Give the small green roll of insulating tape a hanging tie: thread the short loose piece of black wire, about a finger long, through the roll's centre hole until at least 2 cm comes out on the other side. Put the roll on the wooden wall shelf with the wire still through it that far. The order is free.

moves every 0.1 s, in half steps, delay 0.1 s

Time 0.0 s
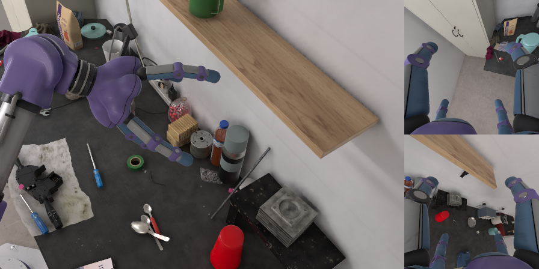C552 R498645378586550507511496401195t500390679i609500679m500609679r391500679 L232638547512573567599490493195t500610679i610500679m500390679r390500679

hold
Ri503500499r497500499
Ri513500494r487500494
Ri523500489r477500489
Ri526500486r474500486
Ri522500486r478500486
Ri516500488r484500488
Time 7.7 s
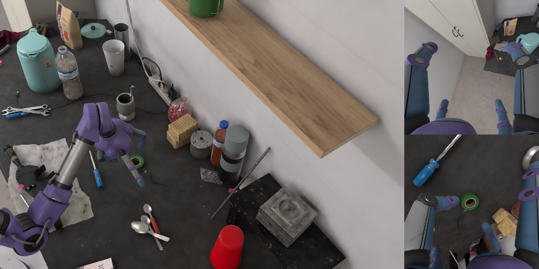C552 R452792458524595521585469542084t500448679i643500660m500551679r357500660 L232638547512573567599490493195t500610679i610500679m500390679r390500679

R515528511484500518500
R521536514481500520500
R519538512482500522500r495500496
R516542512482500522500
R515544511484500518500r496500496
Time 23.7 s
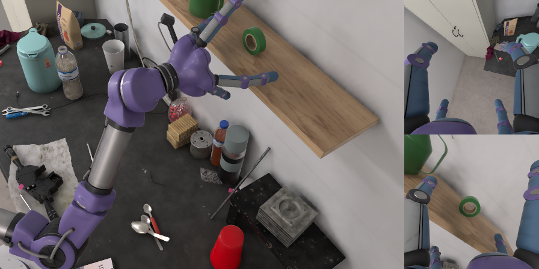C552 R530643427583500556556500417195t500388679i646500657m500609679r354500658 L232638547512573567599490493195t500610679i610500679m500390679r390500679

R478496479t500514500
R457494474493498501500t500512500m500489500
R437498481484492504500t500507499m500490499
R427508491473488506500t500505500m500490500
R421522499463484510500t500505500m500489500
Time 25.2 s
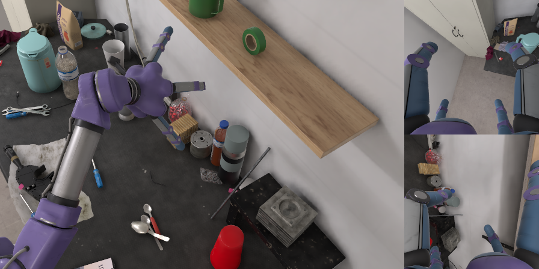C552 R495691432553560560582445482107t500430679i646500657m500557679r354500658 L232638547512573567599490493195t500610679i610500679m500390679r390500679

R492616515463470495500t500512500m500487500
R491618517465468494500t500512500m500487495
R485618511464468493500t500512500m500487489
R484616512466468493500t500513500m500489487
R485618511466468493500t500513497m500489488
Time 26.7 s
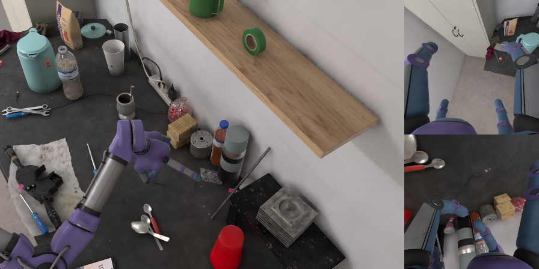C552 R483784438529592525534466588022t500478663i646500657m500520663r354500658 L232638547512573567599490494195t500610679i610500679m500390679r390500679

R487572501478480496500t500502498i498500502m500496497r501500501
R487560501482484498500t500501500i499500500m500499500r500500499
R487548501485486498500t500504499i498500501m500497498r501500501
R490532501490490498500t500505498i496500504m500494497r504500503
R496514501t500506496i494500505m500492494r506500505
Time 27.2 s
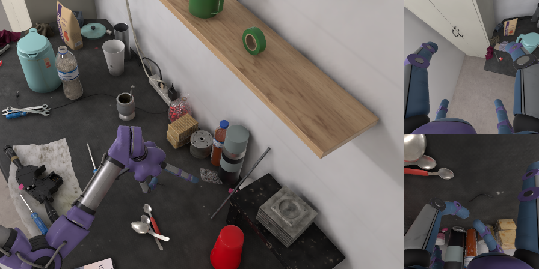C552 R480797437528595516521478595016t500481662i640500663m500516661r357500660 L232638547512573567599490494195t500610679i610500679m500390679r390500679

Rt500500501i505500496m500503502r497500497
Ri506500494
Ri507500494
R501508501497500506500
R505522506489500515500
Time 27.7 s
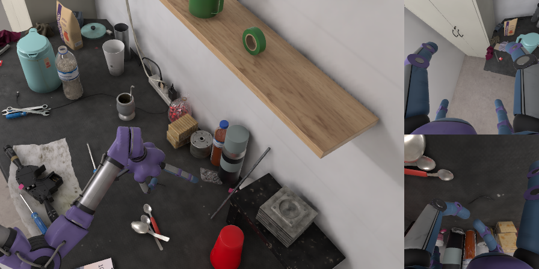C552 R480798437527595515521479596018t500481662i646500657m500519663r354500658 L232638547512573567599490493195t500610679i610500679m500390679r390500679

R508534512486500523500
R508540515486500526500
R505544514486500526500
R504546513488500522500
R504542510489500515500
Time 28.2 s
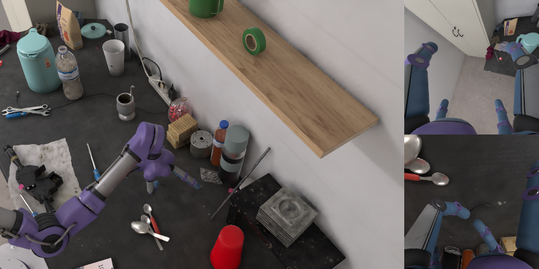C552 R481810440503600502523497597018t500481662i646500657m500519663r354500657 L232638547512573567599490494195t500610679i610500679m500390679r390500679

R501536504494500508500
R500530503497500503500
R500524500
R500516500
hold
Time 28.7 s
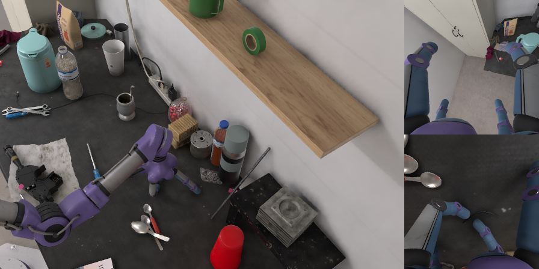C552 R481816441500600500523500597018t500481662i646500657m500518662r354500657 L232638547512573567599490493195t500610679i610500679m500390679r390500679

Rm500501501
Rt500500501
hold
Rt500504501m500496501
hold
Rt500504501
Rt500504500m500495500
Rt500504500m500495500
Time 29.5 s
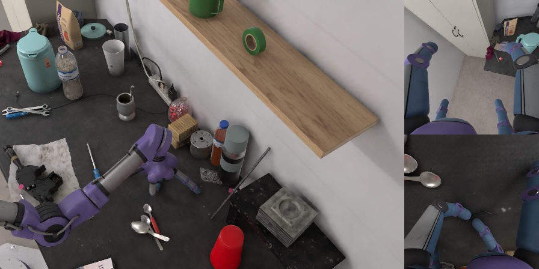C552 R481816441501600500523500597011t500485662i646500657m500515662r354500657 L232638547512573567599490493195t500610679i610500679m500390679r390500679

Rt500504501
Rt500504501m500496501
Rt500504501m500496501
Rt500504501m500496501
Rt500504501m500495501
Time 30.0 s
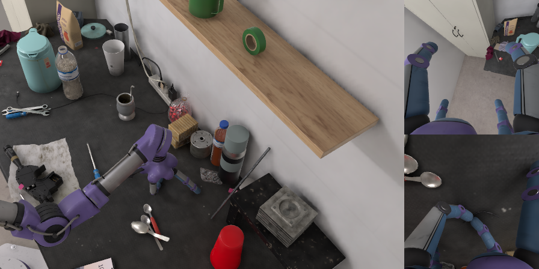C552 R481816441501600500523500597000t500492662i646500657m500509663r354500657 L232638547512573567599490493195t500610679i610500679m500390679r390500679

Rt500504500m500494501
Rt500502500m500498500
Rt500504497i499500501m500495496r502500502
Rt500506496i494500505m500493495r507500506
Ri491500507m500492495
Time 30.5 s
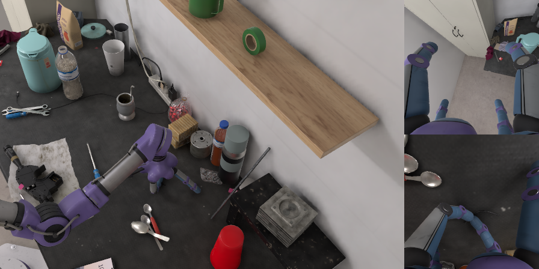C552 R481816441501600500523499597000t500493664i645500659m500509664r356500659 L232638547512573567599490493195t500610679i610500679m500390679r390500679

Ri491500507r508500506
R500506497i492500506r508500506
R500496497i492500506r508500506
R500480497501500499500i492500506r508500505
R499462499505500493500i492500505r508500505
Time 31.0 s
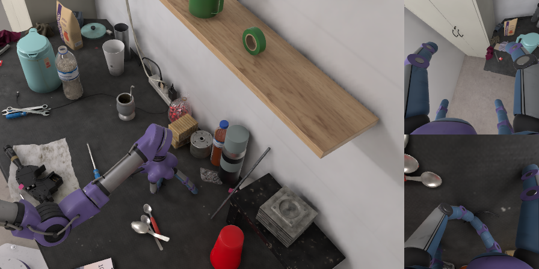C552 R481814441501600501523499597000t500493664i633500668m500509665r367500668 L232638547512573567599490493195t500610679i610500679m500390679r390500679

R499452499506500486500i494500504r508500505
R499450499509500481500i495500503r508500505
R499452499512500481500i495500503r507500504
R496456498512500481500i497500501r504500502
R499468499509500486500i498500501r502500501
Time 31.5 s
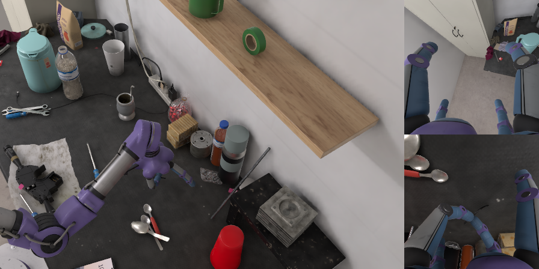C552 R481802441516598508522488597000t500493664i625500673m500509665r378500674 L232638547512573567599490493195t500610679i610500679m500390679r390500679

Ri498500501
R500498500i497500501
hold
R500500500
hold
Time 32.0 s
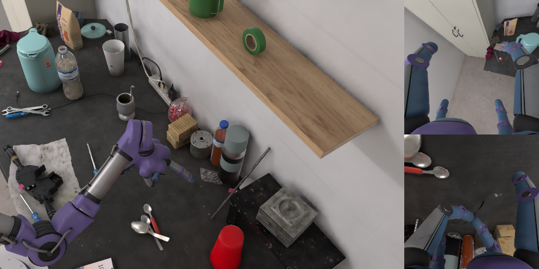C552 R481799441520597511522484596000t500493664i621500674m500509665r379500675 L232638547512573567599490493195t500610679i610500679m500390679r390500679

hold
hold
hold
hold
hold
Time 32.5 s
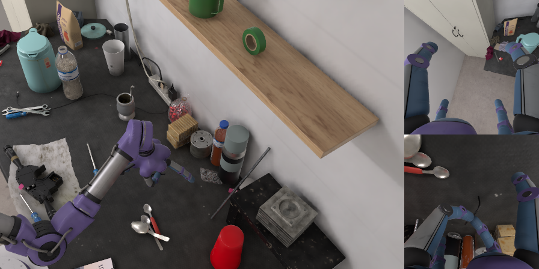C552 R481799441520597511522484596000t500493664i621500674m500509665r379500675 L232638547512573567599490493195t500610679i610500679m500390679r390500679

hold
hold
hold
hold
hold
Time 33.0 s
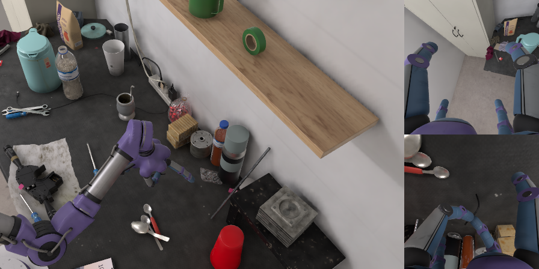C552 R481799441520597511522484596000t500493664i621500674m500509665r379500675 L232638547512573567599490493195t500610679i610500679m500390679r390500679

hold
hold
hold
hold
hold
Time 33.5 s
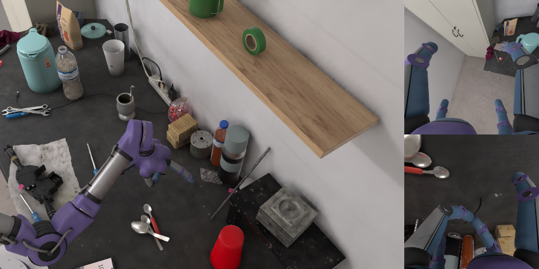C552 R481799441520597511522484596000t500493664i621500674m500509665r379500675 L232638547512573567599490493195t500610679i610500679m500390679r390500679

hold
R506480497504506499500
R510458496508514500500
R516436494513520502500
R517422492514522503500
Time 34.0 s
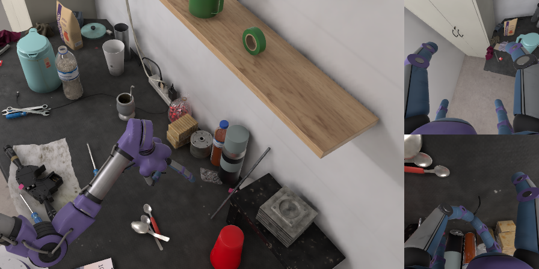C552 R483791440521597515531479593000t500493664i621500674m500509665r379500675 L232638547512573567599490493195t500610679i610500679m500390679r390500679

R520408490517526504500
R519396488520530504500
R519386488521532505500
R516384488522532507500
R515382487522532507500
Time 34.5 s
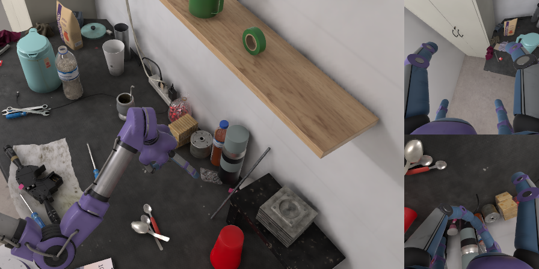C552 R487766438522594525553467578000t500493664i621500674m500509665r379500675 L232638547512573567599490493195t500610679i610500679m500390679r390500679

R516382485521532505500
R516382485522532504500
R516384482524534505500
R515384478525534507500
R517384477525534507500
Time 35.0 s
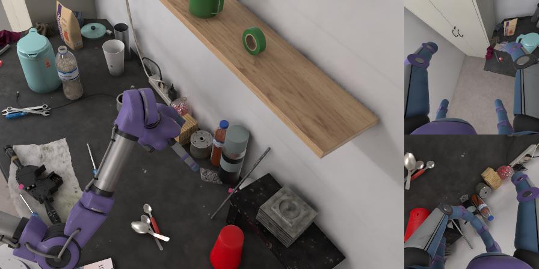C552 R492733434528589537576456549000t500493664i621500674m500509665r379500675 L232638547512573567599490493195t500610679i610500679m500390679r390500679

R515386475527534506500
R514386474528534507500
R513386472528534507500
R511384474528534504500
R506384473530532503500
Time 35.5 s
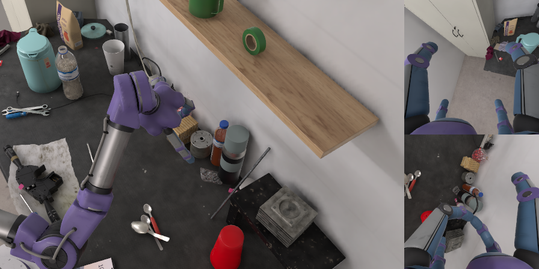C552 R496702427536580548589455510000t500493664i621500674m500508665r379500675 L232638547512573567599490493195t500610679i610500679m500390679r390500679

R504386472530532503500
R504386472531532501500
R507388475531534501500
R511392474532534503500
R518400478532534503500
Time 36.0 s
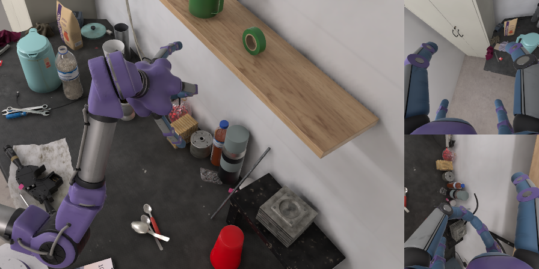C552 R498667419551565556586462466000t500493664i621500674m500508665r379500675 L232638547512573567599490494195t500610679i610500679m500390679r390500679

R528412486532534503500
R536426492532534506500
R543444499529534508500
R545460505527532508500
R545474511521528508500
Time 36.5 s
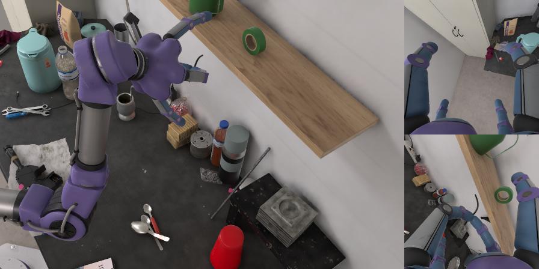C552 R507649416562555556574481435000t500493664i621500674m501508665r379500675 L232638547511573567599490494195t500610679i610500679m500390679r390500679

R543482515517524509500
R539490519514522509500
R533496521511520506500
R527500518508516506500
R519502515506512503500
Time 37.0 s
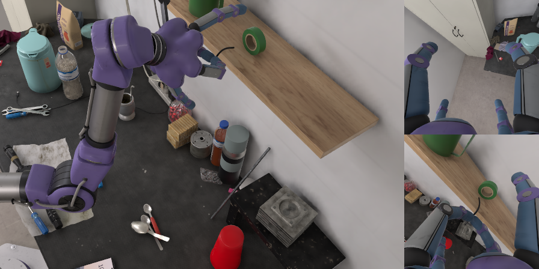C552 R518645420568553550560499420000t500493664i621500674m501508664r379500675 L232638547512573567599490494195t500610679i610500679m500390679r390500679

R509502510
R503502503500504500500
hold
hold
hold
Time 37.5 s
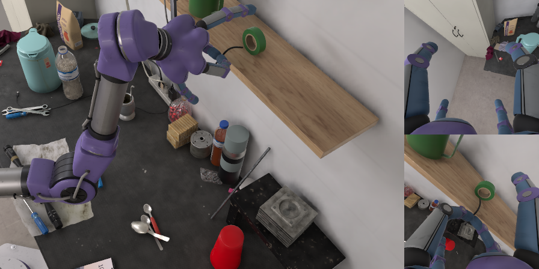C552 R519645421570553548557501418000t500493664i621500674m501508664r379500675 L232638547512573567599490493195t500610679i610500679m500390679r390500679

hold
hold
hold
hold
hold
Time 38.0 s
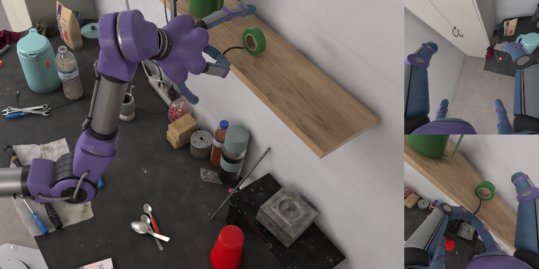C552 R519645421570553548557500418000t500493664i621500674m501508664r379500675 L232638547512573567599490493195t500610679i610500679m500390679r390500679

hold
hold
hold
hold
hold
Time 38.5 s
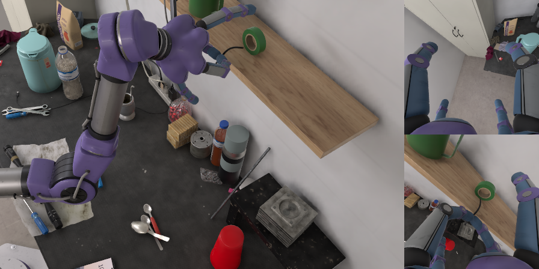C552 R519645421570553548557500418000t500493664i621500674m501508664r379500675 L232638547512573567599490493195t500610679i610500679m500390679r390500679

hold
hold
hold
R507502505503502492500
R517504509506504486500
